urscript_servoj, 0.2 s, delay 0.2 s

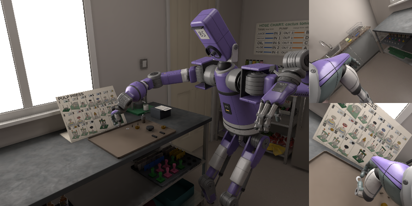R joints 104 48 -93 75 51 -89 112, 584 -405 63, 1 0 -100, 16 -99 0, 5, tips 18 32 106, 18 60 108, 6 45 64, -10 42 57. L joints 114 114 -59 122 97 -78 16, 329 452 322, 0 0 -100, -100 -9 0, 96, tips 15 12 123, 21 -106 124, 4 -106 125, -13 -107 122. Torso joints 432. Base. Camera 980 881 611, -44 -85 -29, -88 47 -3
servoj([1.8192, 0.8423, -1.6267, 1.3024, 0.8829, -1.5587, 1.9616]) # right
rq_move(241) # right
set_thumb([0.018, 0.032, 0.106]) # right
set_index([0.018, 0.060, 0.108]) # right
set_middle([0.006, 0.045, 0.064]) # right
set_ring([-0.010, 0.042, 0.057]) # right
servoj([1.9831, 1.9826, -1.0324, 2.1363, 1.6852, -1.3614, 0.2877]) # left
rq_move(0) # left
set_thumb([0.015, 0.012, 0.123]) # left
set_index([0.021, -0.106, 0.124]) # left
set_middle([0.004, -0.106, 0.125]) # left
set_ring([-0.013, -0.107, 0.122]) # left
set_torso([0.432])
set_base([0.000, 0.000, 0.0000])

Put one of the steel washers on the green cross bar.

servoj([1.8282, 0.8462, -1.6207, 1.3092, 0.8865, -1.5725, 1.9541]) # right
rq_move(255) # right
set_thumb([0.018, 0.035, 0.105]) # right
set_index([0.019, 0.056, 0.106]) # right
set_ring([-0.010, 0.041, 0.058]) # right
set_base([0.000, 0.000, -0.0002])
